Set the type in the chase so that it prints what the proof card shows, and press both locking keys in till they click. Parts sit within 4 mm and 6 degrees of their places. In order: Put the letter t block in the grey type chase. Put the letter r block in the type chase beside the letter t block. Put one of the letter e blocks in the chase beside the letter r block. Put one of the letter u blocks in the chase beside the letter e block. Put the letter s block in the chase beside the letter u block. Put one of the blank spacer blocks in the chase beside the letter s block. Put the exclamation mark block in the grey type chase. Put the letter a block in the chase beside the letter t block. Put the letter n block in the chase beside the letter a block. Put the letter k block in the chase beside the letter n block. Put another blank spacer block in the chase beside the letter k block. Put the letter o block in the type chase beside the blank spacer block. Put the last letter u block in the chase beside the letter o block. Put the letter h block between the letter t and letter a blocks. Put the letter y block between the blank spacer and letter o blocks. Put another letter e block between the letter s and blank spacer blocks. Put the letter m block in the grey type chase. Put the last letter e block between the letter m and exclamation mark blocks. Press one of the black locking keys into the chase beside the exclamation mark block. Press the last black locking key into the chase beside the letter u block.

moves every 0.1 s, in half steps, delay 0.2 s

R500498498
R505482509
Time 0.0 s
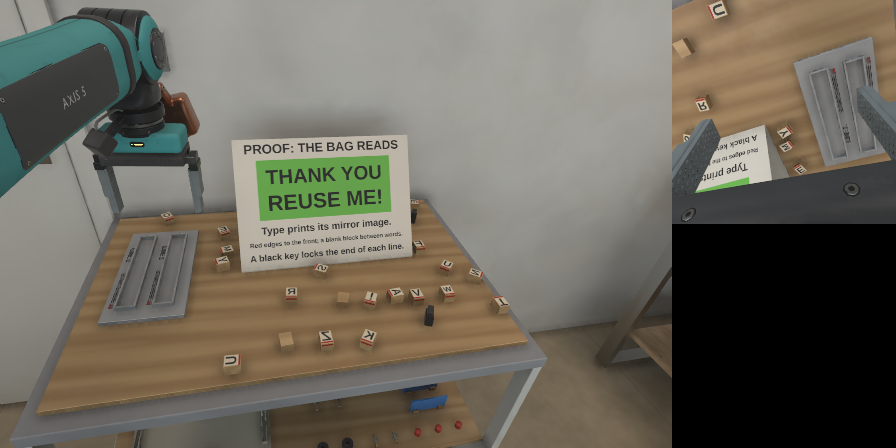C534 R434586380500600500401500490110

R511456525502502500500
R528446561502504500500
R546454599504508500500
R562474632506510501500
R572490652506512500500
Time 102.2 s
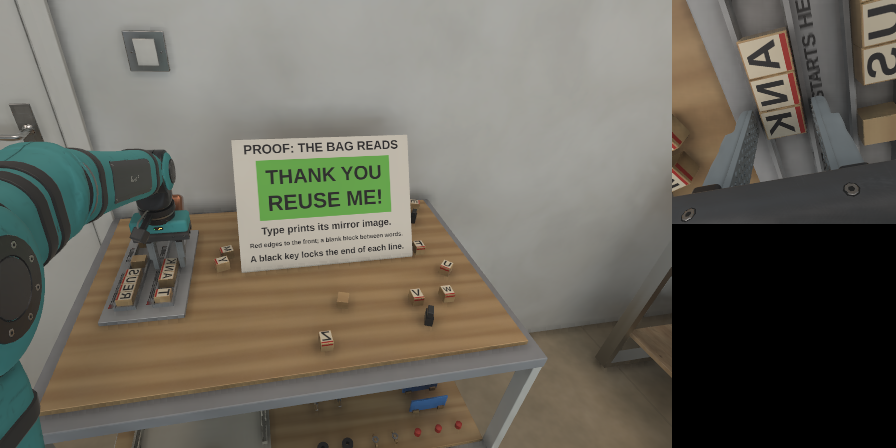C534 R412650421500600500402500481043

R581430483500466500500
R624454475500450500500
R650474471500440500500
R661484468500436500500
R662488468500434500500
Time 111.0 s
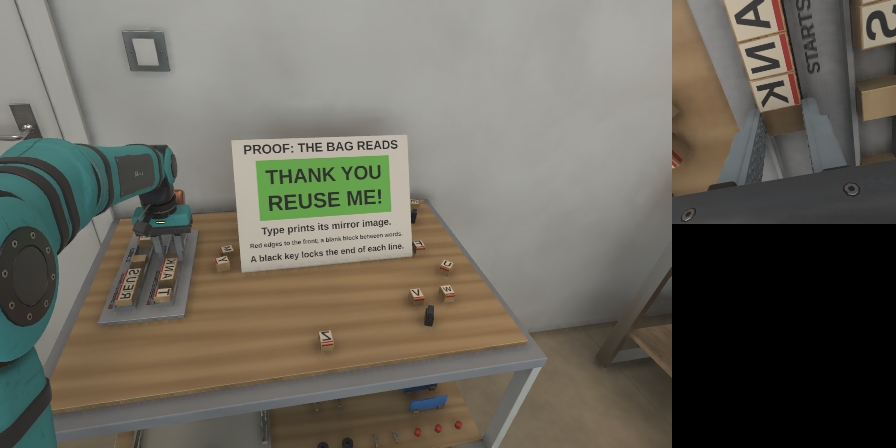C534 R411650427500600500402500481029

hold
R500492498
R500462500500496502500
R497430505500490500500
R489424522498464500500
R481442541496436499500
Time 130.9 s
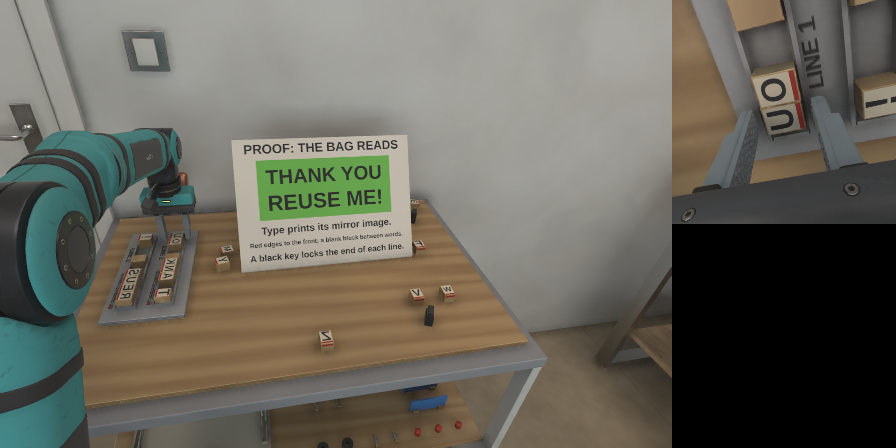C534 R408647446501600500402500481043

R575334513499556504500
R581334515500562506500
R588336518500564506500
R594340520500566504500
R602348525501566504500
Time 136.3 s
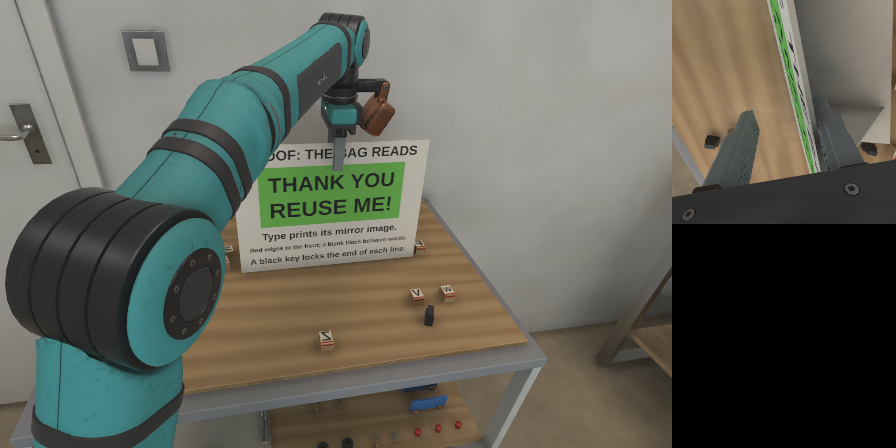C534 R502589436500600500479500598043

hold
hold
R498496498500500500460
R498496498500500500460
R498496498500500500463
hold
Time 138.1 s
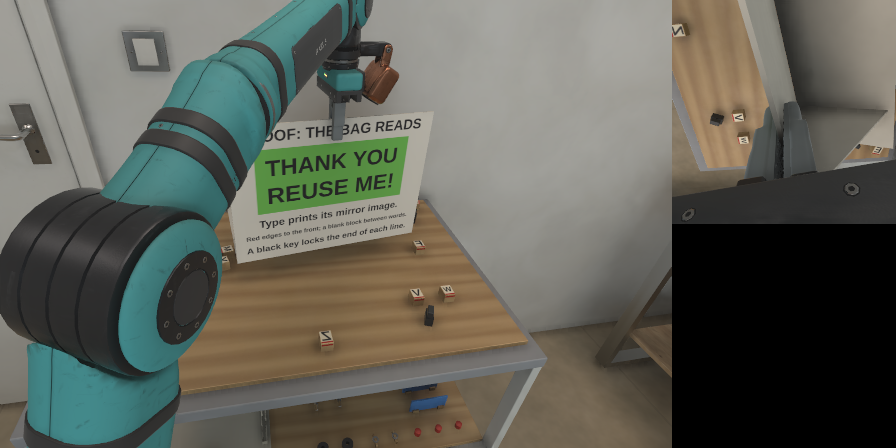C534 R501572430500600500461500592003

R484496441501432498500
R484494441502432501500
R482496438501432501500
R481496432501432502500
R481516435502442499500
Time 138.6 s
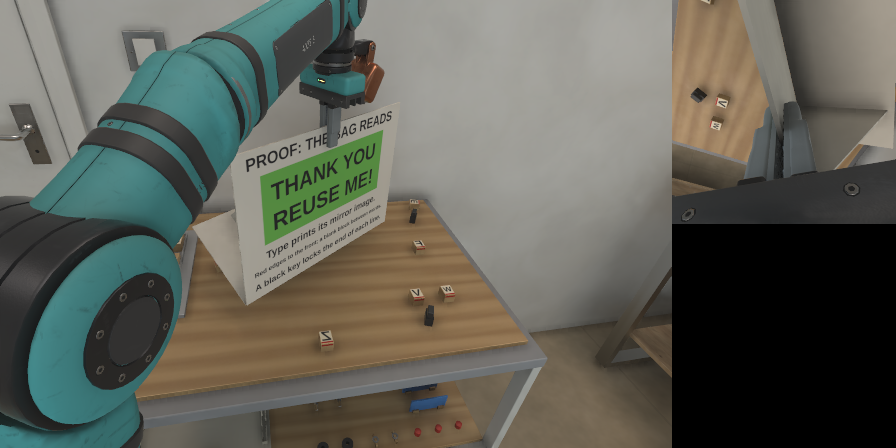C534 R498572419501600500424501565003

R483548445500456500500
R488576464500474500500
R492586479
R496572489
R497548492
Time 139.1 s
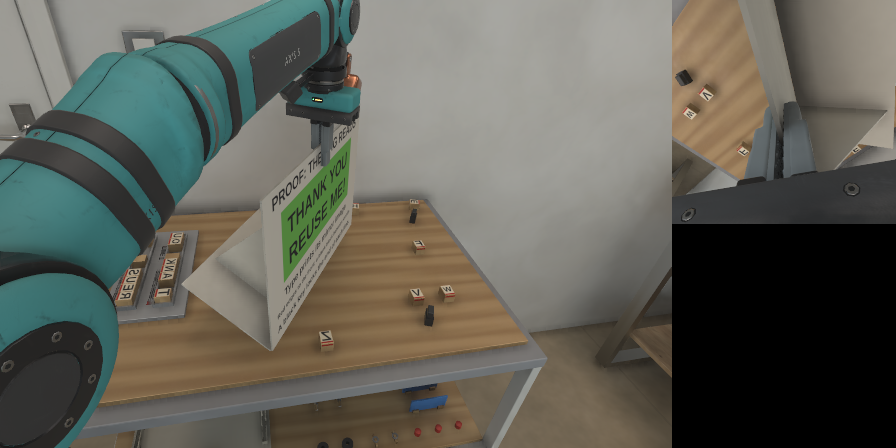C534 R496576408501600500406500534003

R499526496
R497510497
R497504499
hold
hold
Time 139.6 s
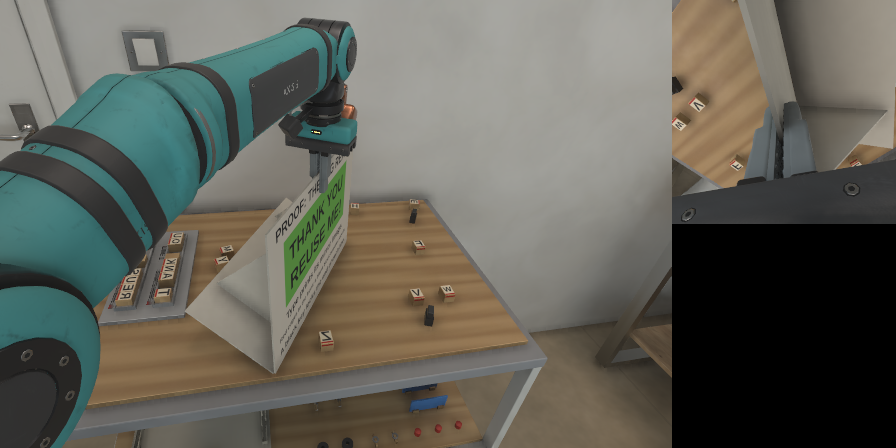C534 R495588407500600500405500531003

hold
R499498498500498500540
hold
hold
hold
hold
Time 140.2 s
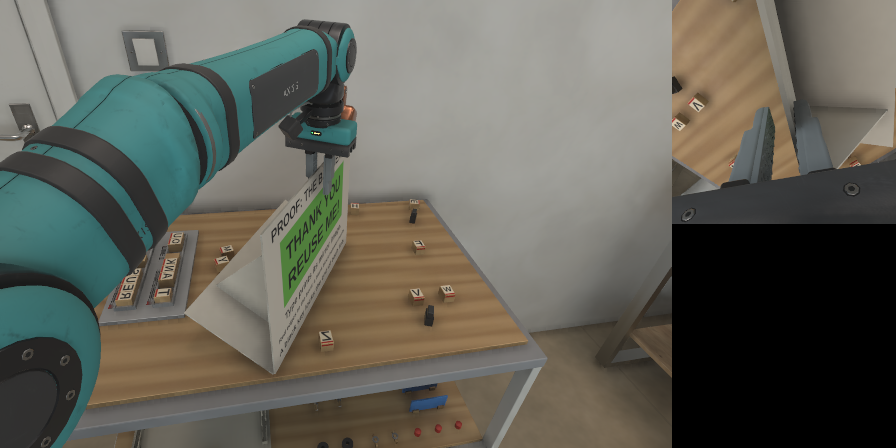C534 R495589407500600500405500530028

hold
R489498499
R474500504
R455504510
R440506517
R431510520
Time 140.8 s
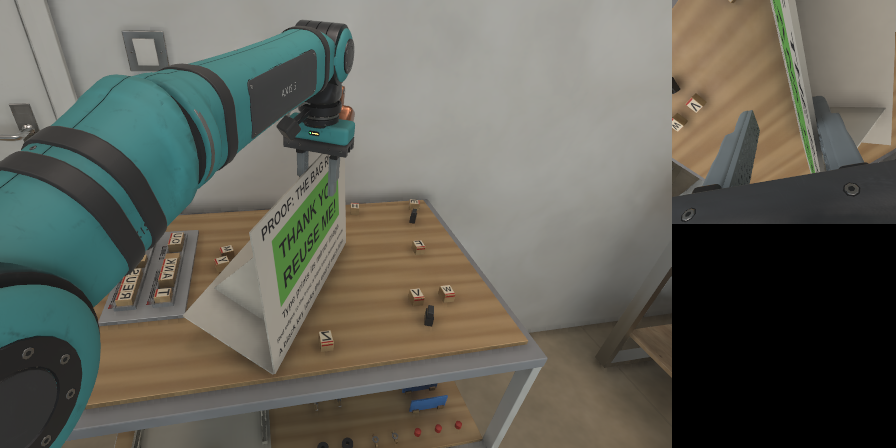C534 R494589407500600500405500530043

R427512521
R425516522
R424518520
R426522519
R426526519
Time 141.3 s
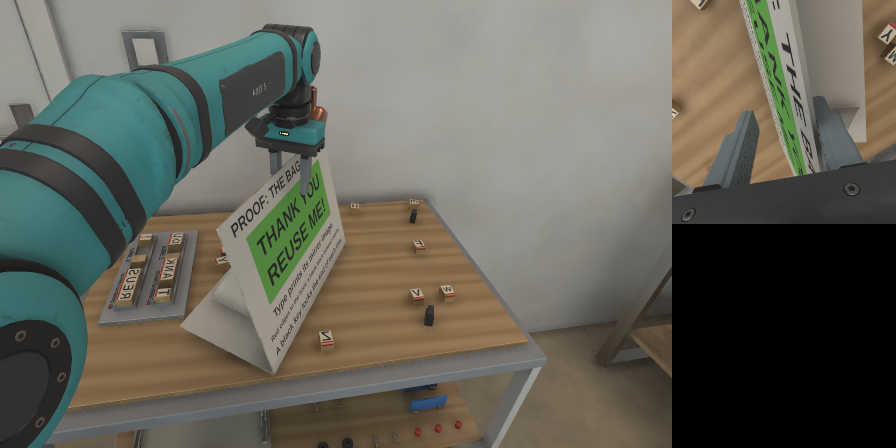C534 R482592411501600500405501530043

R435526519
R442524516
R454520513
R461516510
R469512508
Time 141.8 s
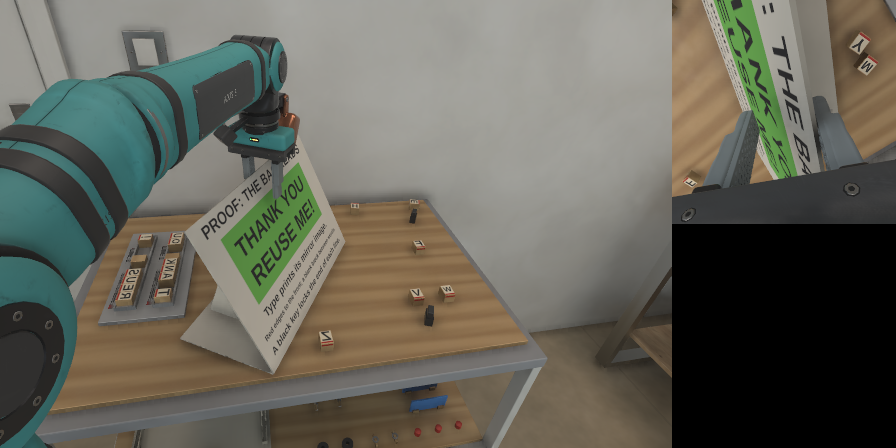C534 R468597416501600499405501530043

R475506506
R482500504
R490498501
hold
hold
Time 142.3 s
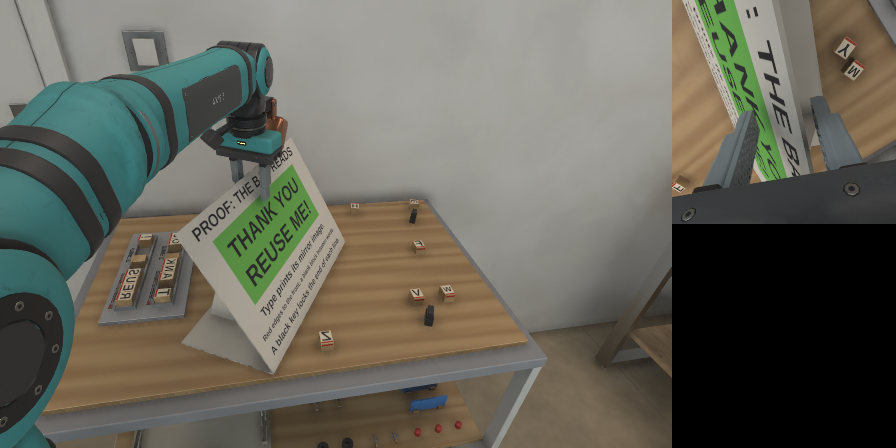C534 R462599417500600500405501530043

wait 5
R501468497
R501438497
R499404498
R504390501500502500500
R529408524500514500500
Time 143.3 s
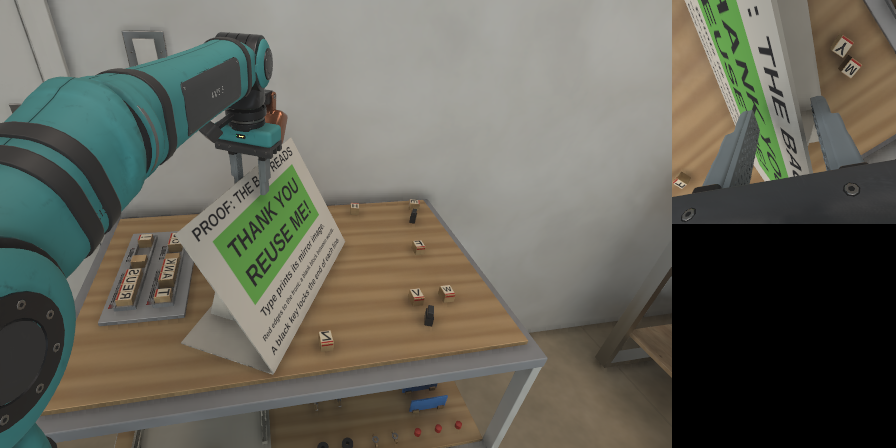C534 R462594418500600500405500530043

R560442550500528500500
R590494580500542500500
R606540599500552500500
R610570611500556500500
R608586615500558500500
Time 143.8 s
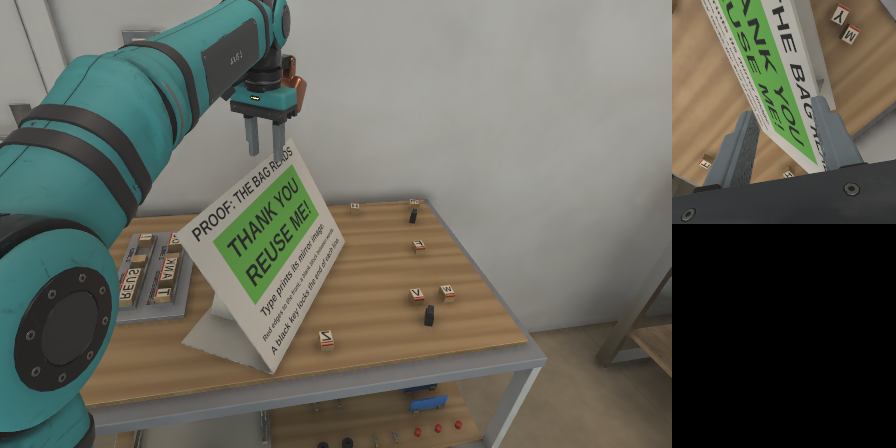C534 R471582425500600500410500543043

R601592618500558500500
R596598618500558500500
R589602619502558499500
R585604619501558499500
R580606620501558498500
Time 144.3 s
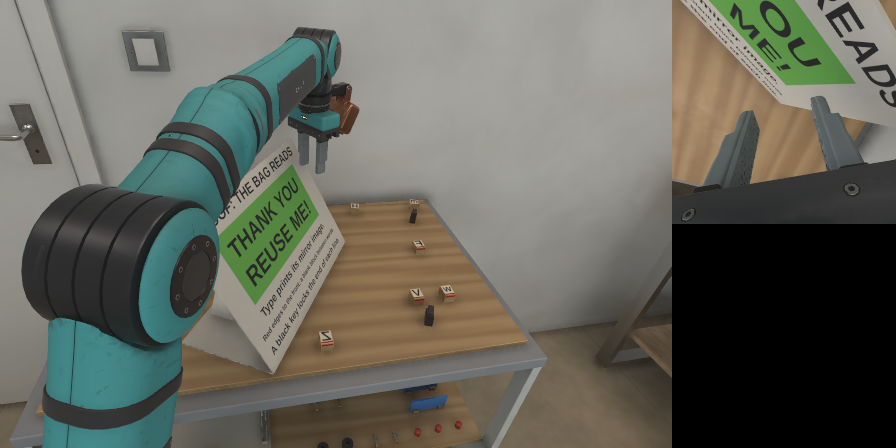C534 R491599448499600499433500574043

R576608622501558498500
R571612623501558498500
R567614622501558498500
R564614622501556498500
R560612619500554500500
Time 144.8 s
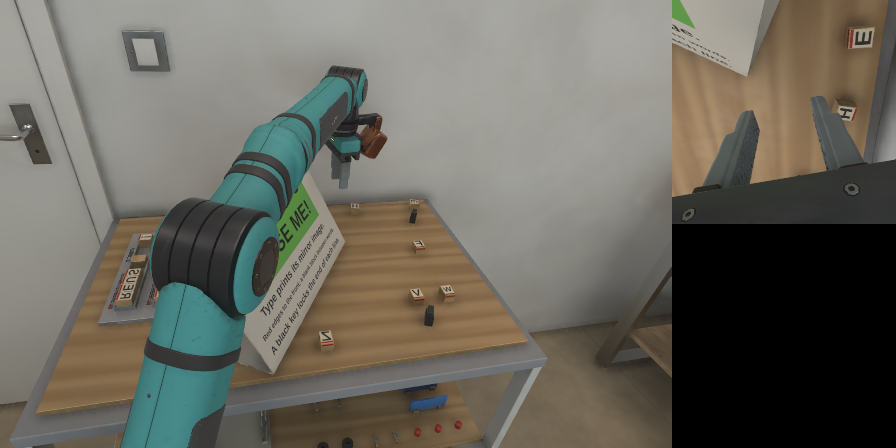C534 R506618470500600500463500593043

R551604602502546500500
R541590581502536500500
R524558548502524498500
R513528522
R504508506
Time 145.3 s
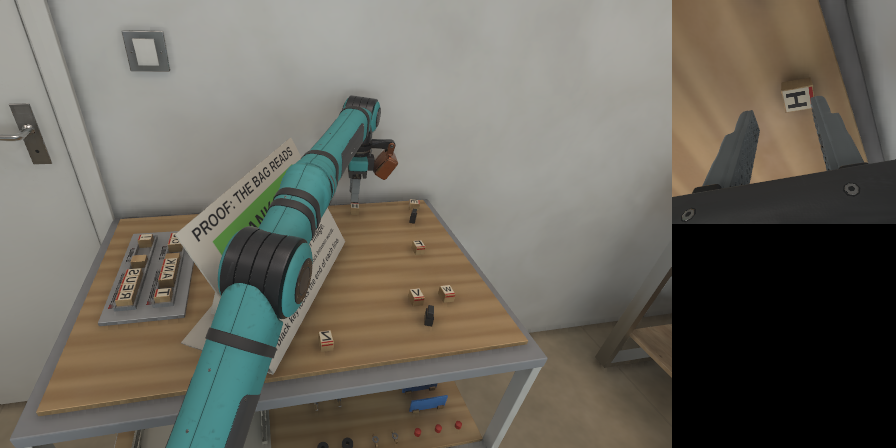C534 R517640492499600500497500600043

hold
R498498498500500500500
hold
hold
R500518498500498500500
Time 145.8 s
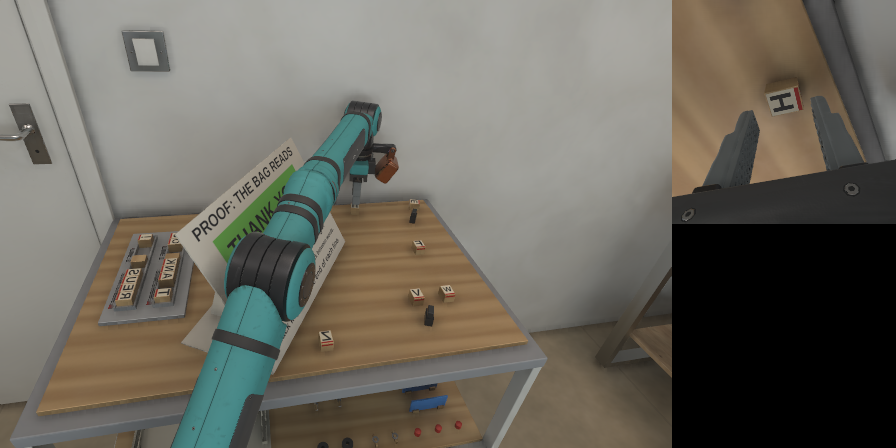C534 R519644495500600500503500600043

R500538498500496500500
R500548498
R498542498
R498524496
hold
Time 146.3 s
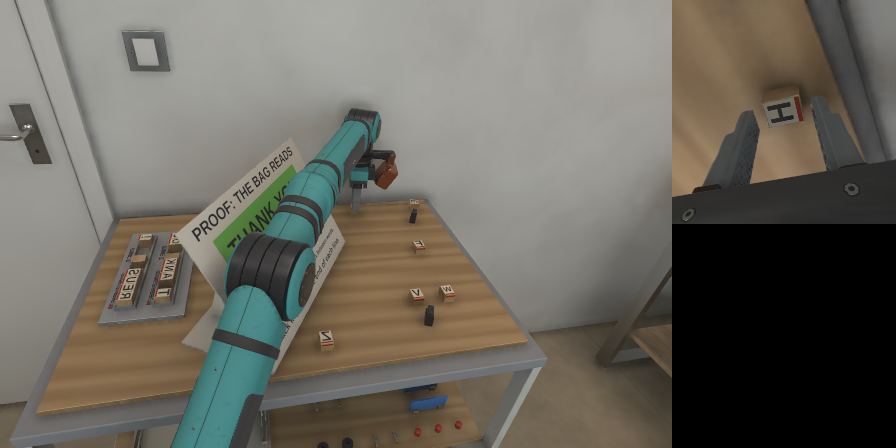C534 R519649495500600500501500600043

hold
hold
hold
R498496498500500500477
hold
hold
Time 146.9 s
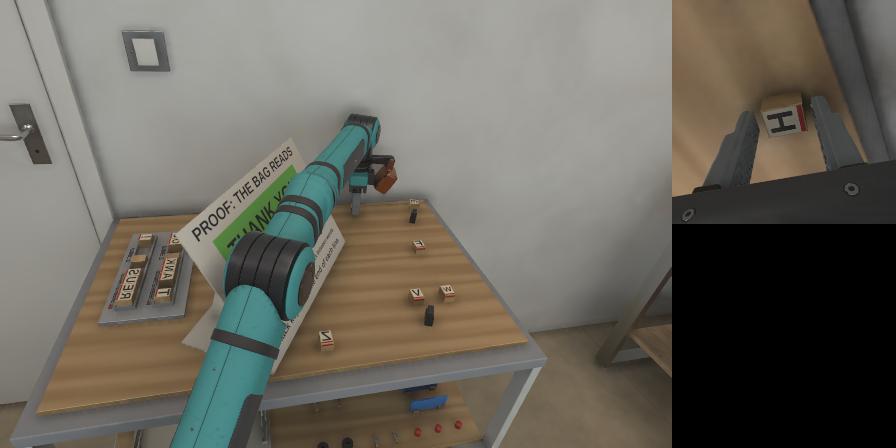C534 R519652495500600500501500600043

R498498498
R500478498
R500442498
R490402488500496500500
R474372470500486500500
R454358448500474498500
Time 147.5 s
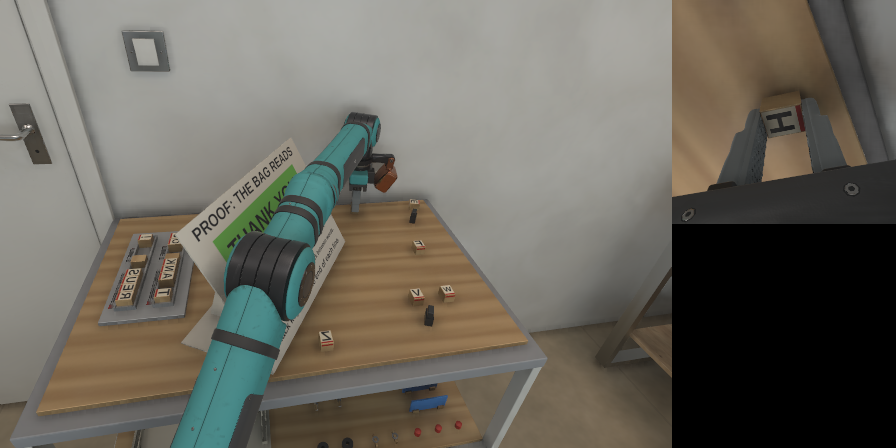C534 R519650495500600500501500600029

R439352427500462498500
R430352415500456498500
R424352410498452498500
R422352408498452498500
R421354408498452498500
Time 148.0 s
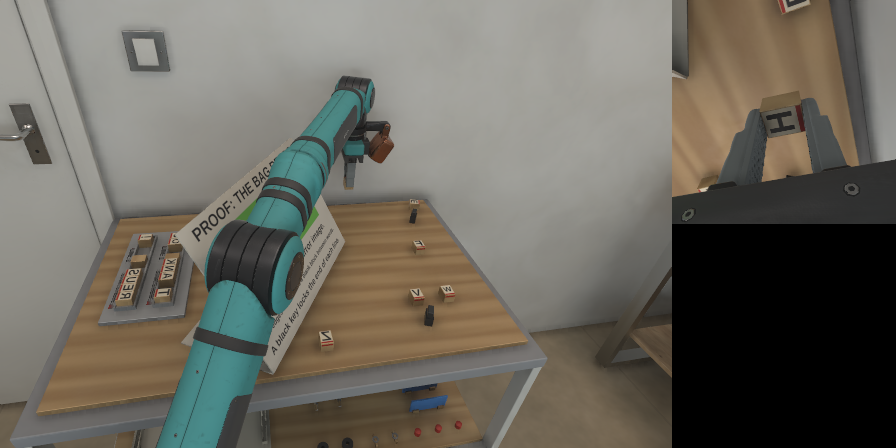C534 R511624486501600500484500599029

R418356404498450499500
R410360403500450500500
R400372400500448500500
R390386400500446500500
R374408399500442500500
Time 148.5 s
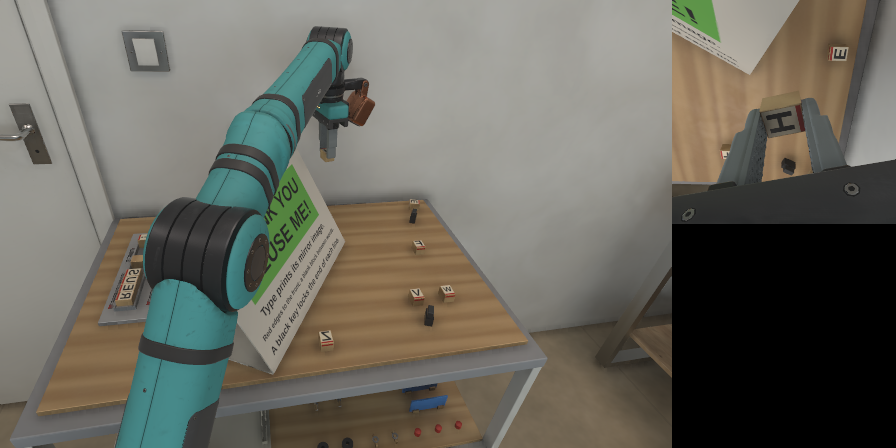C534 R496597469502600500453501588029

R362434401500442500500
R353464401502440501500
R350496401501442501500
R354530400501442502500
R361562400500444503500
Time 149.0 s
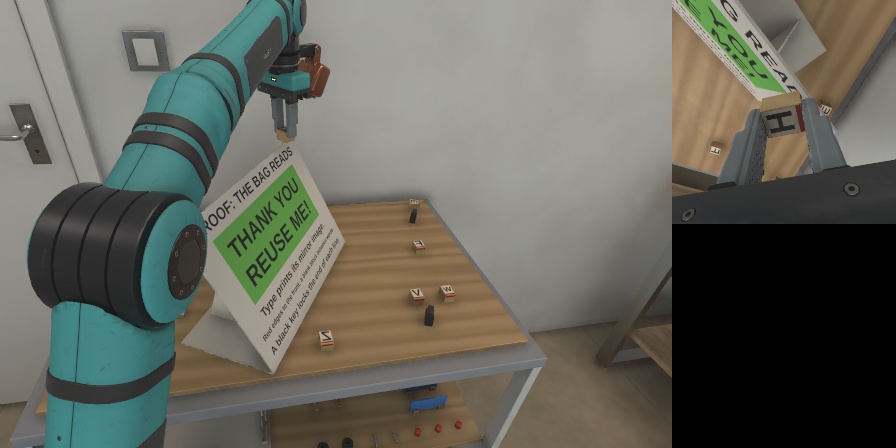C534 R475580452502600501426502567029

R373590403499446503500
R386610405499450503500
R397624410499454503500
R406634411499456503500
R409638414499456502500
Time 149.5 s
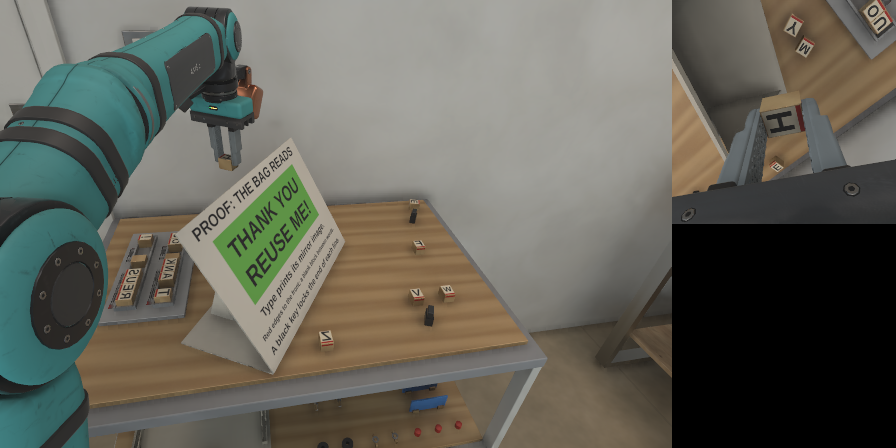C534 R446592431501600501405501531029

R414642413498458500500
R416642415500458500500
R417642414500458500500
R426632424500462502500
R438616434498468502500
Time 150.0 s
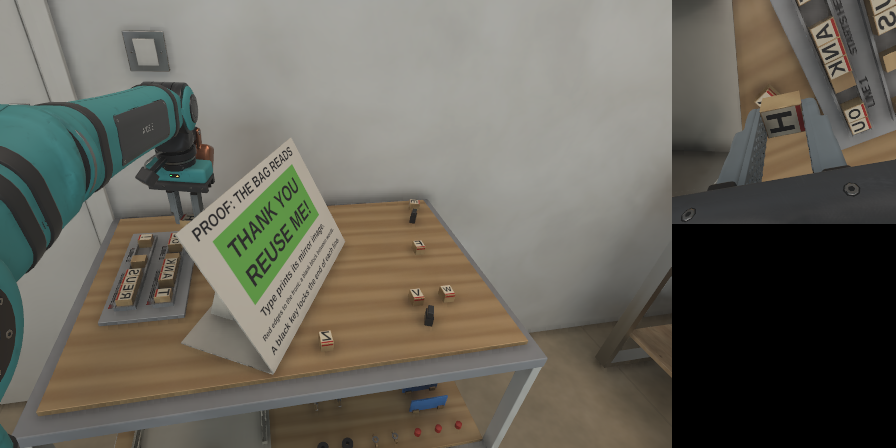C534 R428619415501600500400501502029

R456588454498478502500
R474552472
R488522486500494500500
hold
hold
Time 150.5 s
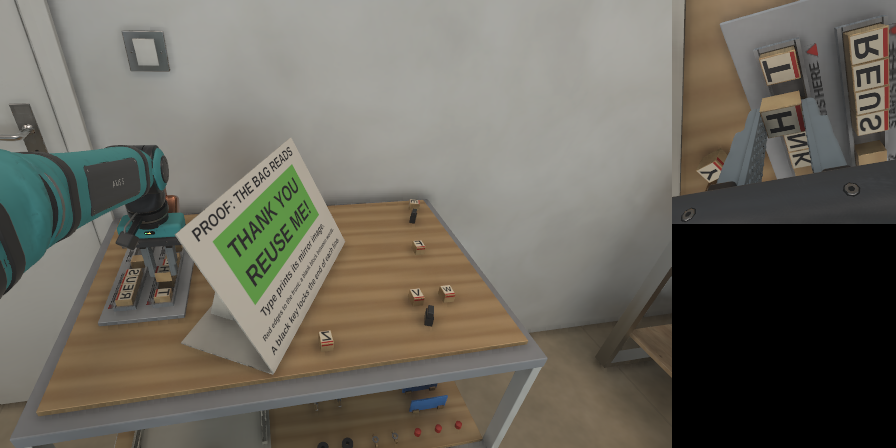C534 R416641403500600500402500482029

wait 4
R502498500
hold
hold
R500510498
R500520498
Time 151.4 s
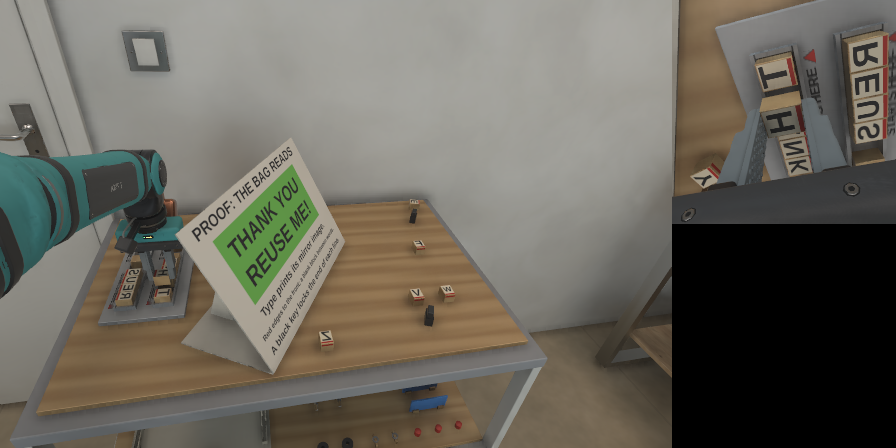C534 R416642403500600500402500481029

R500530498
R500534500
R500530498
R500524498
R501516496
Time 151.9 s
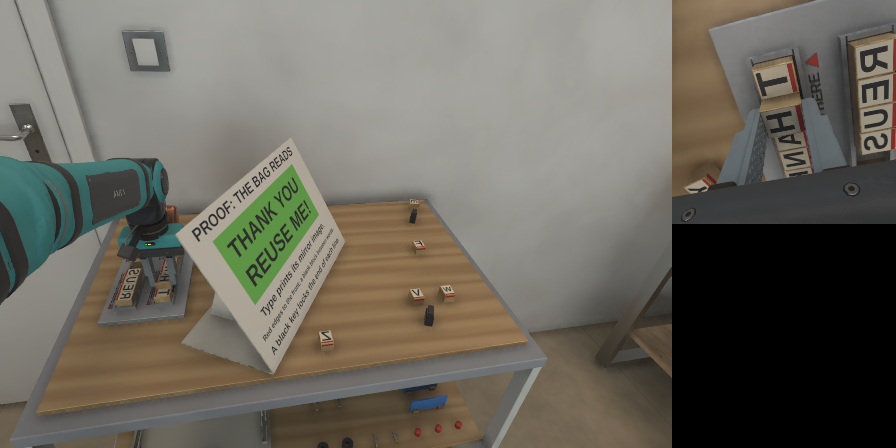C534 R416646403500600500402500481029

hold
R501504496
R501500496
hold
hold
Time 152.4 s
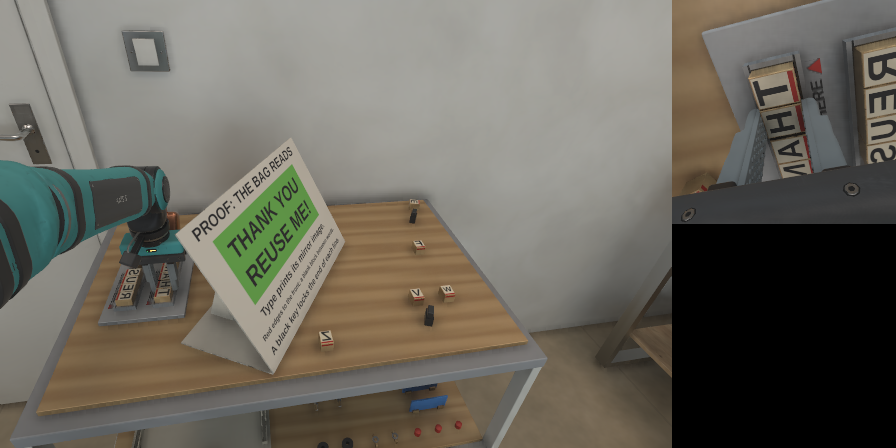C534 R416649403500600500402500481029

R500498498500498500500
hold
hold
hold
R500498498500500500514
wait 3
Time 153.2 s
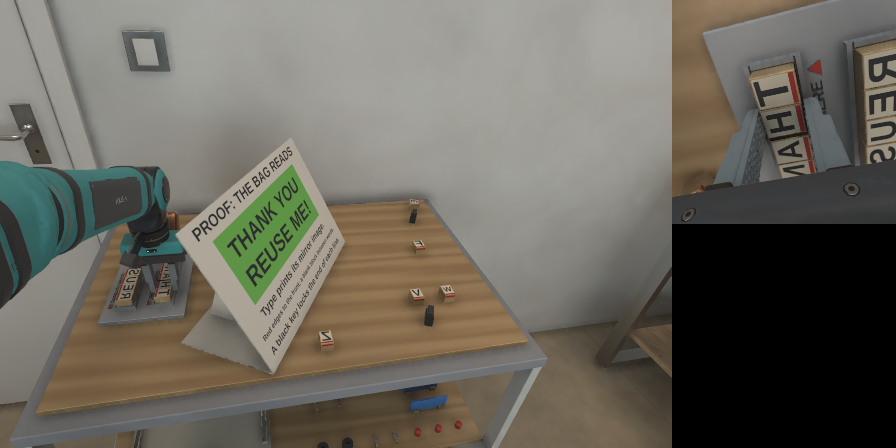C534 R416649403500600500402500480032

R502492498
R502460498
R509430506500498500500
R537428538500486500500
R571452574500472500500
R600484606500460500500
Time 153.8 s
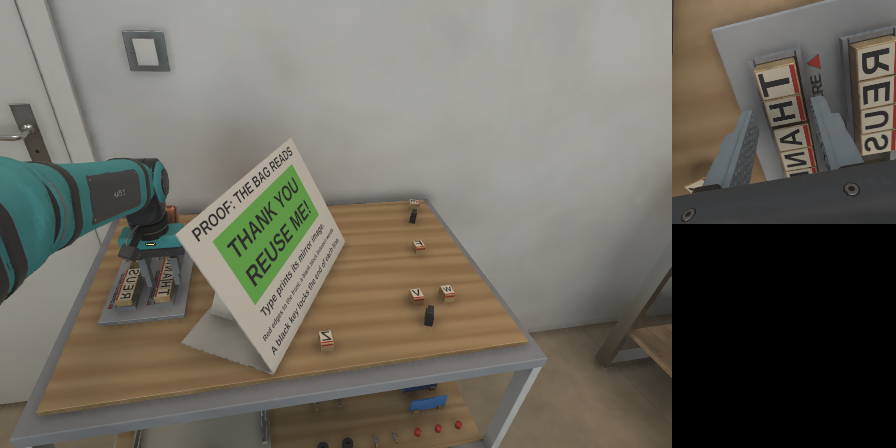C534 R417644403500600500402500480043

R610506618500456500500
R601516604500462500500
R583522584500472500500
R553518553
hold
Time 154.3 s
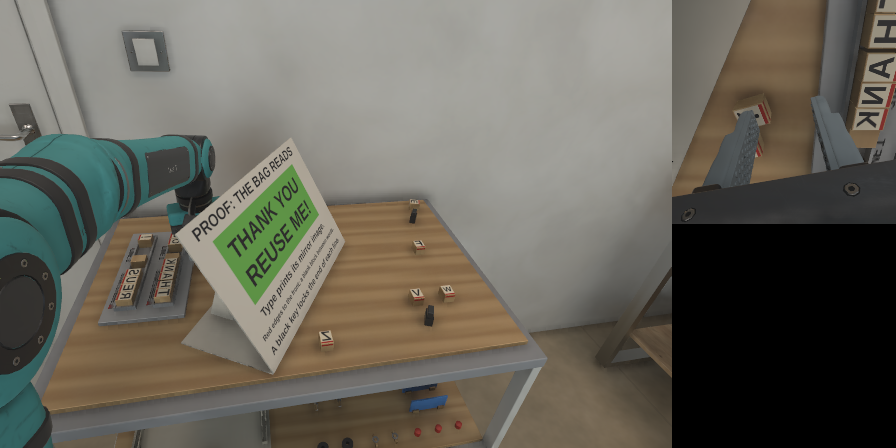C534 R433641420500600500409500458043

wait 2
R501498498
hold
R501502498
R501520498
R501540498
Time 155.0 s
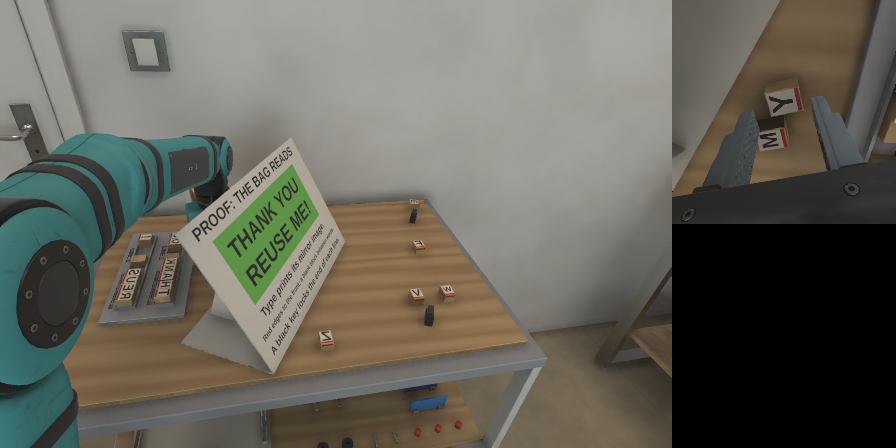C534 R439644427500600500412500452043

R500548500
R500542500
R499526497
hold
hold
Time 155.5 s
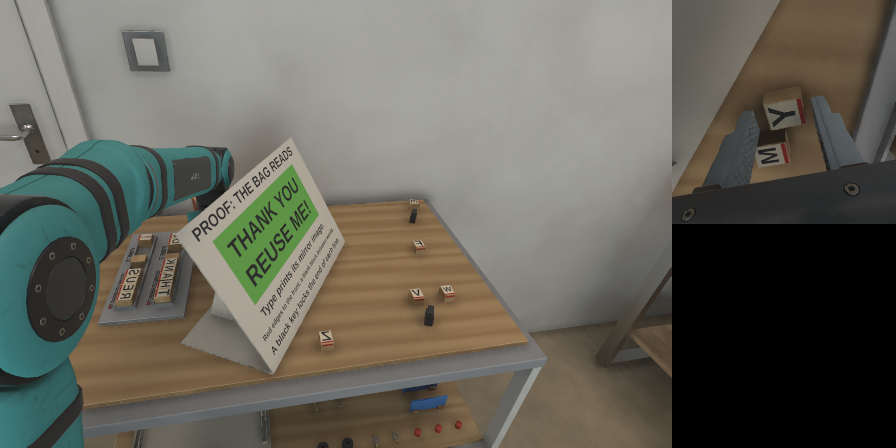C534 R440650427500600500412500452043

hold
hold
R500498500500498500477
hold
hold
hold
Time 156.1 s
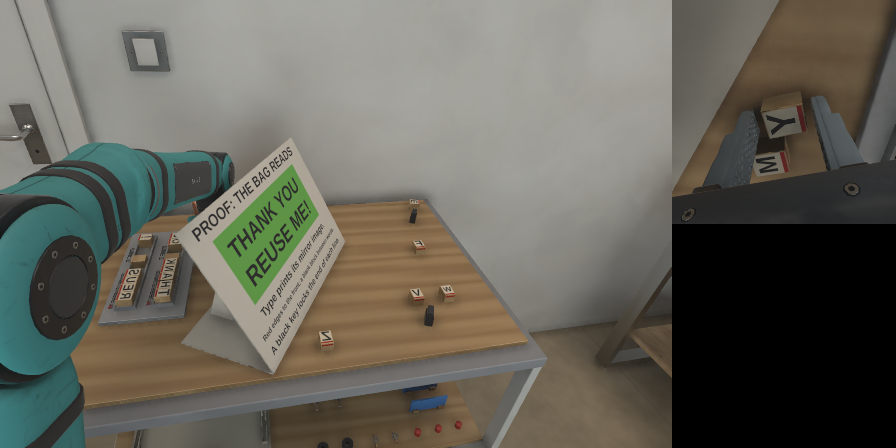C534 R439652427500600500412500452043

R499476497
R499440497
R478414502502508501500
R440412510502520501500
R396434519500534500500
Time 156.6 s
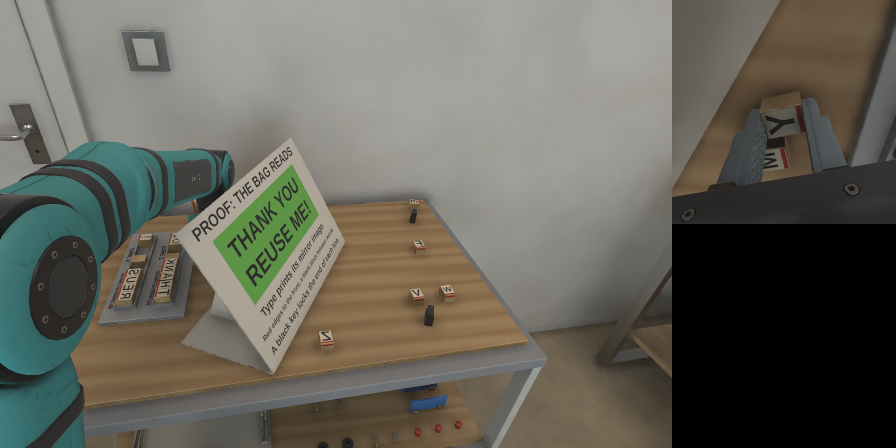C534 R439651427500600499412500452029

R364466525498542499500
R361494527498542499500
R376518523500534500500
R409524516501524503500
R446518509
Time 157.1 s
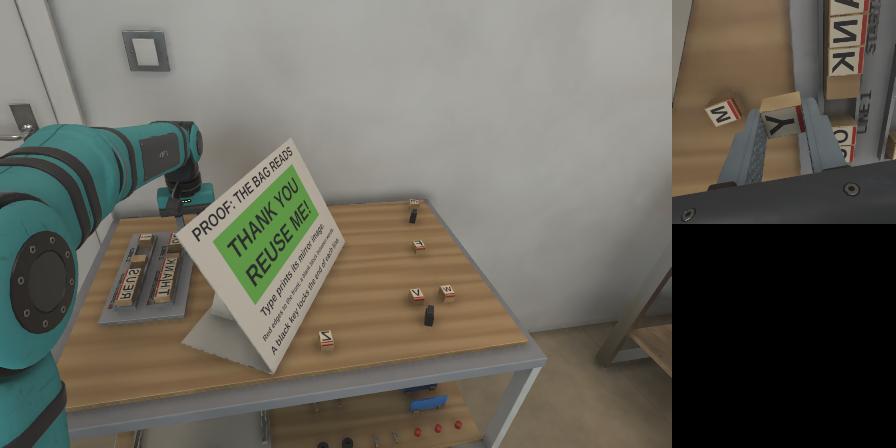C534 R425638430500600500405500467029

hold
R494500499500502500500
hold
hold
hold
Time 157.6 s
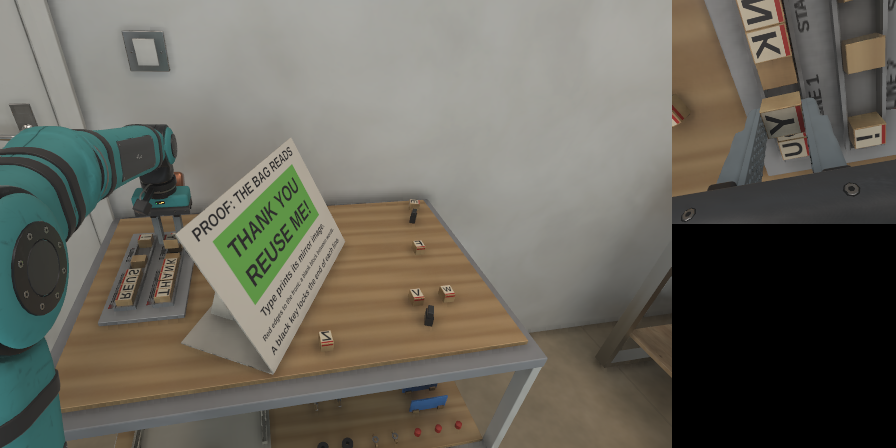C534 R410642433500600500402500480029

R500510498
R500522498
R500532498
R500534498
R500528498
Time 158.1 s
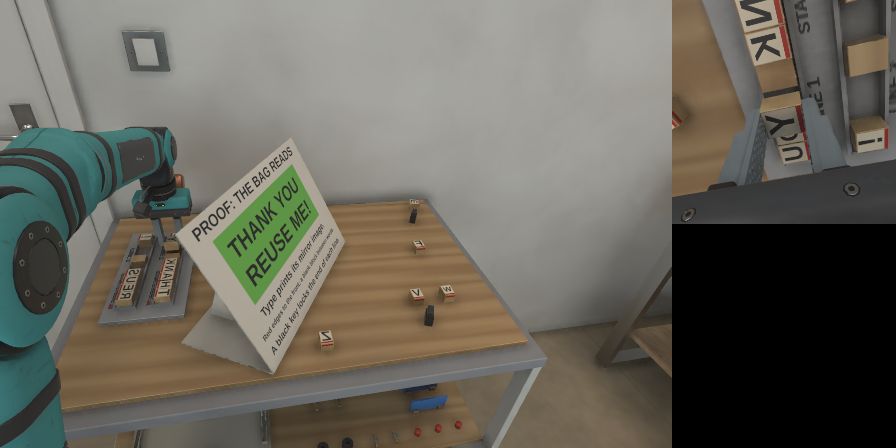C534 R410643433500600500402500480029

R501522496
R501514496
R501508494
hold
R501500496
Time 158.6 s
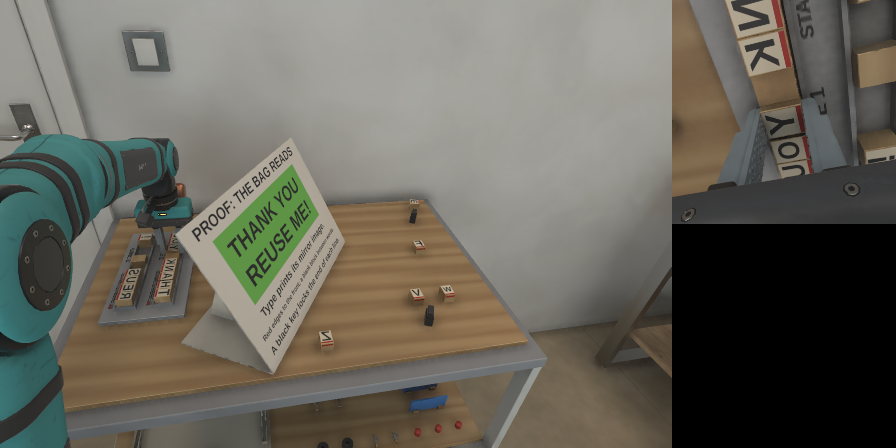C534 R410649433500600499402500480029

hold
hold
R500498498500500500514
hold
hold
hold
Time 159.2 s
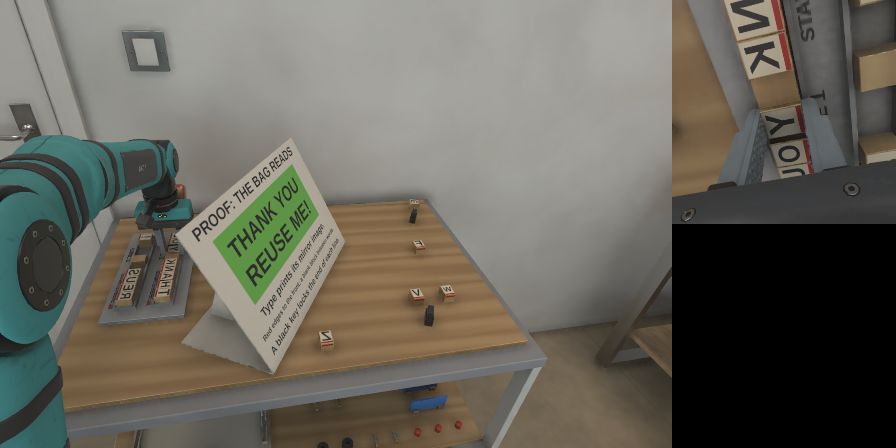C534 R410650433500600500402500480039

R502478500
R505442503500496500500
R516424520500480500500
R535430548502454502500
R551458573502430502500
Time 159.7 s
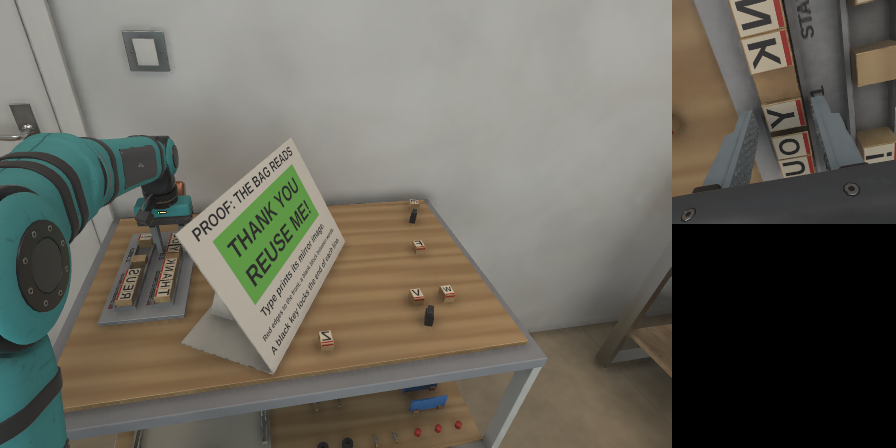C534 R410647433500600499402500480043

R564482589501414502500
R568492594501408503500
R571494596501408503500
R571496596500408503500
R573496595503408503500
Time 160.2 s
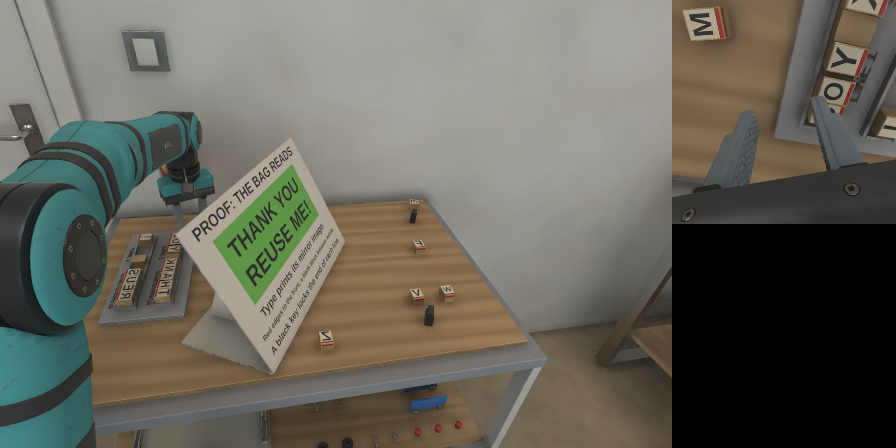C534 R420639447499600500423499436043

R574498595503408503500
R576496596500408504500
R585492594501410506500
R599486593500414506500
R619474584502424508500
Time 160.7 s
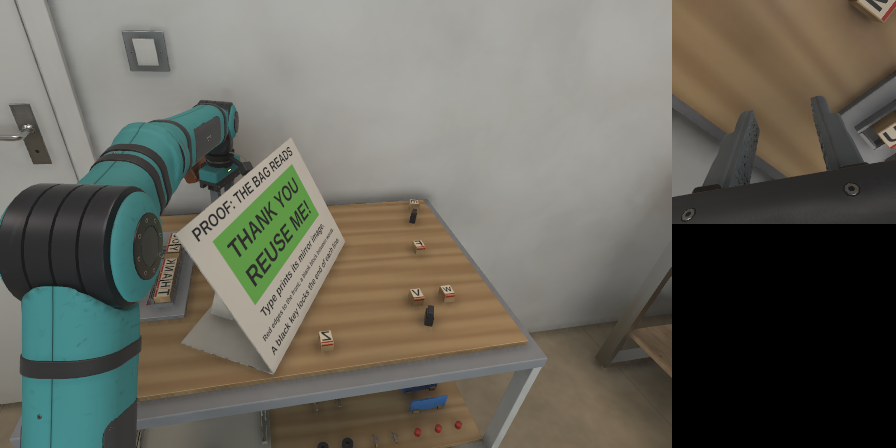C534 R435638466496600499474498403043

R638462573505440510500
R657460560504460510500
R668468548505476513500
R671492544502488511500
R666524545500496512500
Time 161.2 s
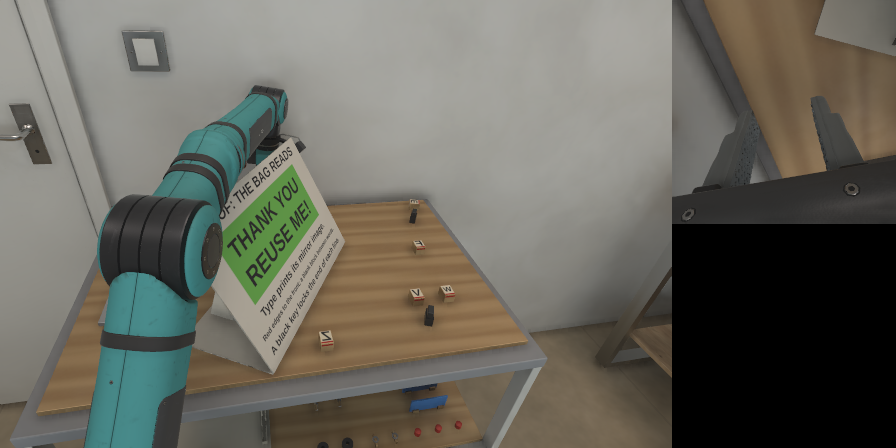C534 R459633482491600498518500402043

R646550544498500510500
R616568540496502507500
R580560528
R544538516
hold
